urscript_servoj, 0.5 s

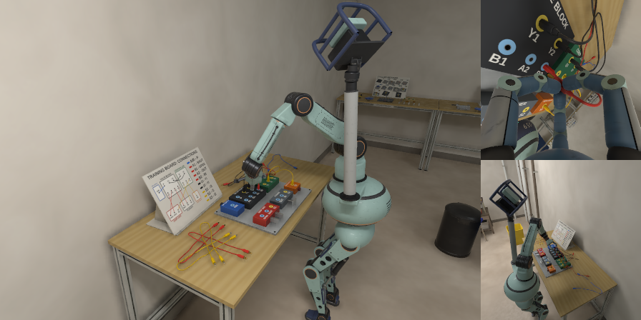R joints -52 42 99 -51 72 157, 386 243 939, 33 -68 -66, 18 -64 75, 7, tips 0 -9 130, 12 5 133, -12 5 133. Torso joints 290. Base. Camera -303 1486 1661, 49 -78 -39, -85 -53 0
servoj([-0.9022, 0.7354, 1.7267, -0.8854, 1.2644, 2.7315])
rq_move(243)
set_thumb([0.000, -0.009, 0.130])
set_index([0.012, 0.005, 0.133])
set_middle([-0.012, 0.005, 0.133])
set_torso([0.290])
set_base([0.000, 0.000, 0.0000])

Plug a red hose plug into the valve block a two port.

servoj([-0.9164, 0.8553, 1.6741, -0.9255, 1.3165, 2.7663])
rq_move(255)
set_thumb([0.000, -0.009, 0.131])
set_index([0.006, 0.003, 0.129])
set_middle([-0.007, 0.004, 0.130])
set_base([0.000, 0.000, 0.0001])
